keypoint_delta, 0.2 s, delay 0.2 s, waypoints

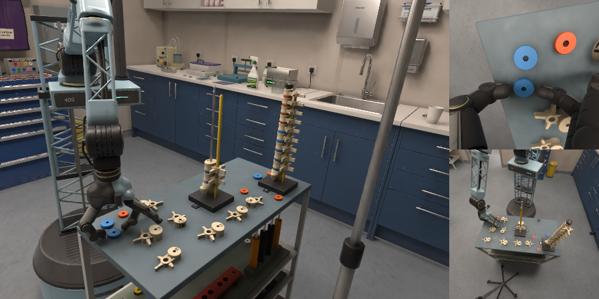R -280 547 709, 1 100 1, 78 -1 63, 42, tips 0 -34 158, 30 122 159, 0 31 159, -30 122 159. Camera 557, 2 36 93, 100 -6 0

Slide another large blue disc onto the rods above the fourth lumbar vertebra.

R501499500513499512482500488t500511500i500502497m500491500r500502498
